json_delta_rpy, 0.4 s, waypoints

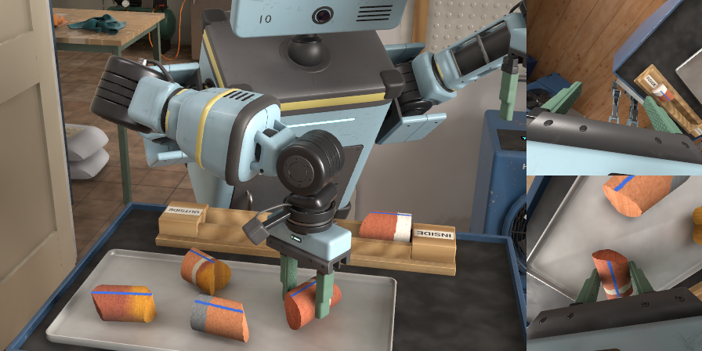R 594 -179 35, -1 0 -100, -88 -47 1, 49. L 512 233 247, -1 0 -100, 0 -100 0, 110. Base. Camera 1418 -518 614, -87 29 -40, 32 95 0

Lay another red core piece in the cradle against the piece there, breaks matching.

{"right": {"position": {"x": -7.1, "y": 7.5, "z": 62.5}, "rotation": {"roll": 0.2, "pitch": -0.1, "yaw": 6.3}, "grip": 0.36}, "left": {"position": {"x": -0.3, "y": 0.1, "z": 0.2}}}
